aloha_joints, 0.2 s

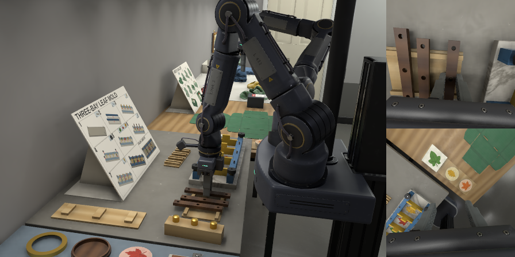R joints -58 -37 -68 87 -55 99 25, 242 -562 312, 0 0 -100, -71 -71 0, 57. L joints -37 47 -24 130 -8 12 24, 317 109 28, 0 0 -100, -5 -100 0, 19. Torso joints 589. Base. Camera 187 1147 570, 16 -94 -31, -98 -18 3
[-0.644, 0.825, -0.415, 2.272, -0.133, 0.213, 0.420, 0.17, -1.004, -0.642, -1.178, 1.522, -0.956, 1.732, 0.436, 0.52, 0.589, 0.000, 0.000, 0.000]

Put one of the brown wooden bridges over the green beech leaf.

[-0.706, 0.711, -0.444, 2.279, -0.136, 0.328, 0.427, 0.00, -1.002, -0.642, -1.177, 1.523, -0.957, 1.732, 0.436, 0.52, 0.589, 0.000, 0.000, 0.000]
